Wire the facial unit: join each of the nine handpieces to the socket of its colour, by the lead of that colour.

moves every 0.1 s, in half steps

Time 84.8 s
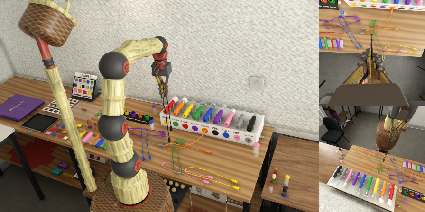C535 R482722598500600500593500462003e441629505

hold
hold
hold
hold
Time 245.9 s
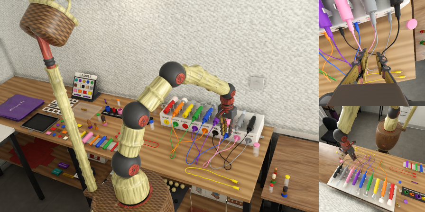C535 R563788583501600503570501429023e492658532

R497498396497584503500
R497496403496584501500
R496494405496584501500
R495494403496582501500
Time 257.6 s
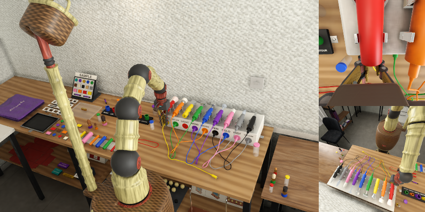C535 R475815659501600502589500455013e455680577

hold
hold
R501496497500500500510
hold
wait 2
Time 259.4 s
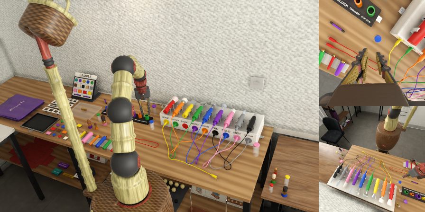C535 R444788653501600500598499521023e440661565

R375496492497416503500
R374496490499418503500
R372498489499420503500
R372508491499426503500
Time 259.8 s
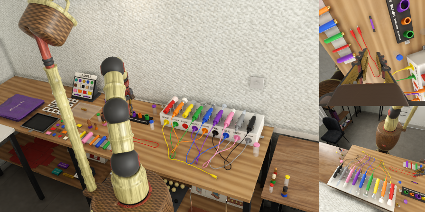C535 R417788652501600499569500572023e427661565

R381520492499438503500
R412530493499456503500
R446528493499474503500
R478518493
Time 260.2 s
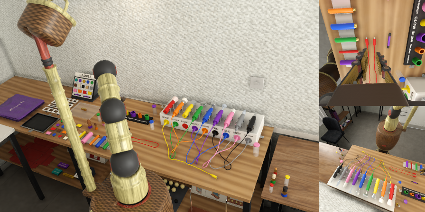C535 R400794652501600498546502589023e418665567

R497502497501498504500
hold
hold
hold
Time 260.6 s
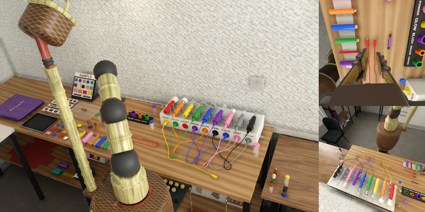C535 R400794652499600499546502589023e418665567

hold
hold
R500496496
hold
hold
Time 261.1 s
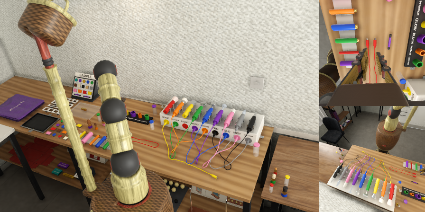C535 R400794651499600499546502589023e418665567

hold
R503512501
R503534503502502499500
R507560506502506499500
R507574508504508499500
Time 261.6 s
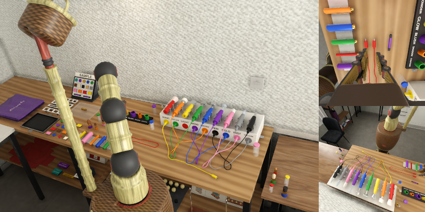C535 R400802653500600499548501588023e417670570

R507578506
R504574500502502499500
R502562499
R501550497
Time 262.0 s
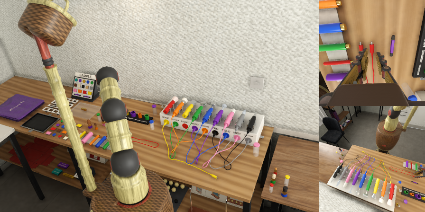C535 R401818654500600500550500587023e416679576

R501536497
R501526497
R502510499
hold
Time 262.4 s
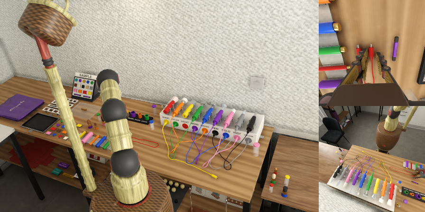C535 R401824654500600500550500587023e416683579

hold
R500496496500500500477
hold
hold
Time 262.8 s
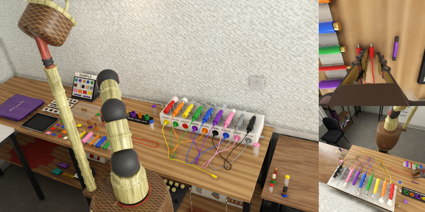C535 R401824654500600500550500587021e416683579

hold
hold
hold
hold
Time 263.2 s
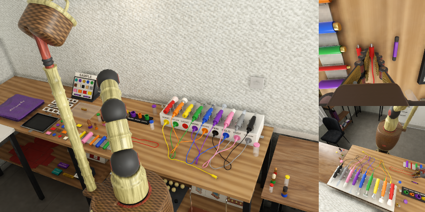C535 R401824654500600500550500587012e416683579

hold
hold
hold
R501474497
R503448497500502500500
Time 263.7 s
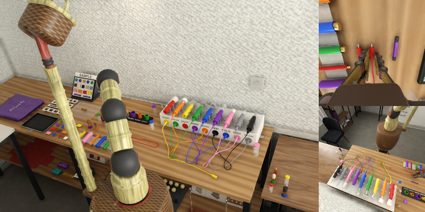C535 R401823654500600500550500587012e416682578

R510414494502514499500
R519392488500528500500
R530376484500548500500
R542380480500564500500
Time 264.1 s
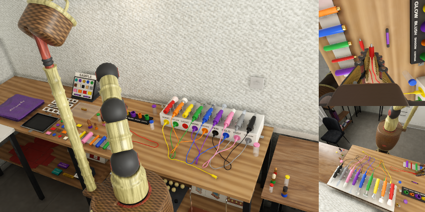C535 R405803652500600501566499575012e419669570

R561402475500574500500
R578428470498578501500
R592456467498580501500
R600476464497580499500
